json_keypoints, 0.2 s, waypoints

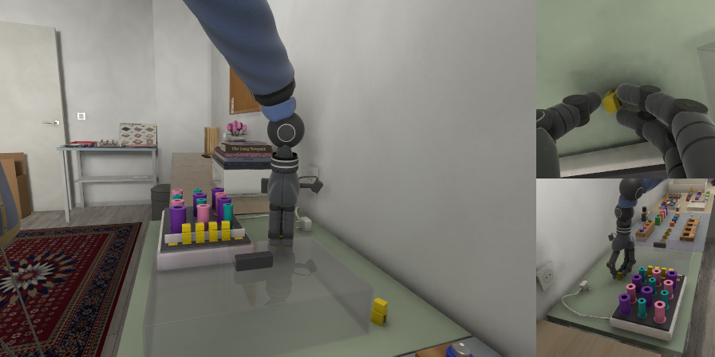R 798 -160 33, 7 14 -99, -41 -90 -16, 18, tips 0 -41 177, 15 -1 171, -15 0 171. Base. Camera 556 -750 301, 32 93 -18, 95 -32 4
{"arm": {"points": [790.1, -177.4, 151.1, 806.1, -143.2, 35.7, 790.5, -177.1, 29.6], "thumb": [0.0, -40.7, 176.8], "index": [15.2, -0.5, 170.8], "middle": [-15.2, -0.1, 170.6]}, "base": [0.0, 0.0, 0.000]}

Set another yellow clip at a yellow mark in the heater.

{"arm": {"points": [790.3, -177.9, 151.2, 803.4, -150.0, 34.7, 793.7, -171.3, 30.9], "thumb": [0.0, -30.5, 175.9], "index": [15.2, -5.4, 165.7], "middle": [-15.2, -4.1, 167.6]}, "base": [-0.2, 0.1, 0.000]}
